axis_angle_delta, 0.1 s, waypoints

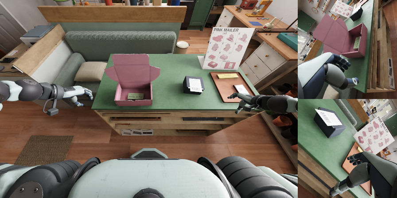R 405 -491 941, 0 1 -100, 100 -5 0, 81, tips 13 -10 103, 18 89 104, 3 90 106, -11 90 103. L 384 318 1016, 1 0 -100, -77 64 0, 36, tips 13 -15 104, 17 -64 105, 3 -64 105, -11 -64 102. Base. Head 0 57. Camera 122 0 1444, 54 0 -84, 0 -100 0

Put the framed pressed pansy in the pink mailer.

right position: -0.9 -9.8 -0.5; rotation: -0.04 0.03 -1.00 4.9; thumb: 0.0 0.0 0.0; index: 0.0 0.0 0.0; middle: 0.0 0.0 0.0; ring: 0.0 0.0 0.0
left position: 0.0 0.1 0.0; rotation: -0.64 0.71 -0.30 0.4; gripper: 3.7; thumb: 0.0 0.0 0.0; index: 0.0 0.0 0.0; middle: 0.0 -0.1 0.0; ring: 0.0 0.0 0.0
base: 0.0 0.0 0.0
head: 0.1 -0.8
